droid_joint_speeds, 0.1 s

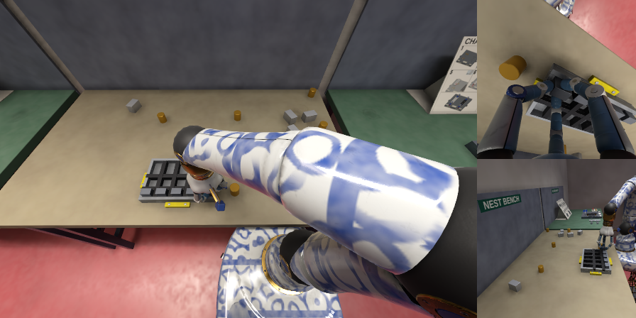R joints -23 -10 30 130 2 53 -38, 245 242 914, 11 4 -99, 0 100 4, 16, tips 0 -14 145, 15 8 146, -16 8 147. Torso joints 402. Base. Head 0 55. Camera 12 151 1416, 57 0 -82, 0 -100 0

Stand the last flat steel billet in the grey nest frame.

[-0.01, 0.05, 0.05, 0.04, -0.06, -0.07, 0.09, 0.99, 0.000, 0.000, 0.000, 0.025, -0.002, 0.006, -0.025, -0.003, 0.011, 0.000, 0.000, 0.000, 0.00, 0.00, 0.00]
